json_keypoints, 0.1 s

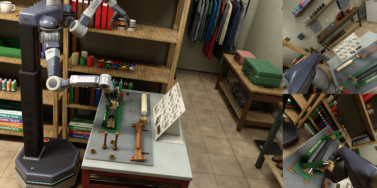R 499 -313 219, 30 2 -96, -6 100 0, 26, tips 15 25 124, 21 66 126, 5 66 126, -13 66 122, -28 62 109. L 482 16 636, 0 0 -100, -100 0 0, 96, tips 15 12 123, 21 -106 124, 4 -106 125, -13 -107 122, -28 -104 102. Base. Camera 579 -1859 1114, 6 89 -46, 99 1 14
{"right": {"points": [464.0, -314.7, 333.5, 500.9, -335.5, 218.9, 498.0, -289.8, 218.8], "thumb": [14.8, 25.3, 124.4], "index": [20.7, 66.1, 125.7], "middle": [4.5, 66.2, 125.6], "ring": [-12.6, 65.6, 121.7], "little": [-27.9, 61.6, 109.1]}, "left": {"points": [482.5, 15.9, 755.8, 424.3, 16.3, 636.0, 540.3, 16.3, 635.7], "thumb": [15.1, 12.0, 123.1], "index": [21.1, -105.7, 124.2], "middle": [4.0, -106.2, 125.3], "ring": [-12.5, -106.9, 121.5], "little": [-28.1, -104.4, 102.2]}, "base": [0.0, 0.0, 0.000]}

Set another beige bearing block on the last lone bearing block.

{"right": {"points": [454.3, -315.5, 313.5, 500.3, -328.2, 202.3, 498.4, -297.3, 202.3], "thumb": [15.9, 34.4, 122.4], "index": [20.5, 59.3, 123.9], "middle": [4.6, 64.2, 125.5], "ring": [-12.5, 64.5, 121.5]}, "left": {"points": [482.6, 16.0, 755.8, 424.5, 16.3, 635.8, 540.5, 16.2, 635.7]}}
